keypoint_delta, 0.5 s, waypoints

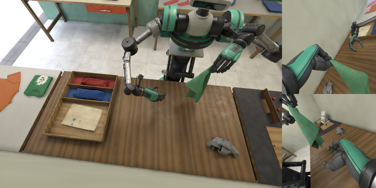R 136 722 422, 63 49 59, 68 0 -73, 44, tips 15 18 124, 21 76 125, 4 77 125, -12 77 121, -28 79 109. L 380 506 427, -25 94 -24, 68 35 64, 0, tips 15 -40 125, 21 -49 125, 5 -47 125, -12 -47 122, -27 -48 110. Base. Camera 962, 1 88 48, 100 -1 0

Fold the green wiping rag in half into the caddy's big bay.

R501499500495502503502502496t500500500i500501500m500499500r500500500l500500500 L500501500t504467483i498518491m499509495r500500500 B500500500
